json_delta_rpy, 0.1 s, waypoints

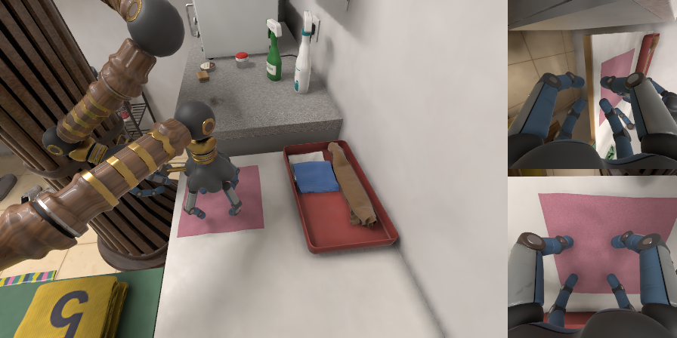R 571 -114 857, -1 0 -100, 35 94 0, 100, tips 0 -60 179, 60 0 179, 0 59 179, -59 0 179. L 362 -86 848, 71 29 -64, 16 82 54, 49, tips 0 34 179, 34 0 179, 0 -34 179, -34 0 179. Base. Camera 834 -444 1419, -26 62 -74, 94 33 -5

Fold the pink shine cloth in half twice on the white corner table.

{"right": {"position": {"x": -0.3, "y": 0.5, "z": -13.1}, "rotation": {"roll": -0.2, "pitch": -0.1, "yaw": -0.5}, "thumb": {"thumb_x": 0.0, "thumb_y": 1.5, "thumb_z": -0.2}, "index": {"index_x": 0.2, "index_y": 0.0, "index_z": 0.7}, "middle": {"middle_x": 0.0, "middle_y": 0.0, "middle_z": 0.5}, "ring": {"ring_x": 0.1, "ring_y": 0.0, "ring_z": 0.1}}, "left": {"position": {"x": 1.1, "y": 0.2, "z": -2.3}, "thumb": {"thumb_x": 0.0, "thumb_y": 0.1, "thumb_z": 0.0}, "index": {"index_x": -0.7, "index_y": 0.0, "index_z": -0.1}, "middle": {"middle_x": 0.0, "middle_y": 0.7, "middle_z": -0.1}, "ring": {"ring_x": 0.7, "ring_y": 0.0, "ring_z": -0.1}}, "base": {"forward": -0.1, "left": -0.1, "turn_left": 0.0}}
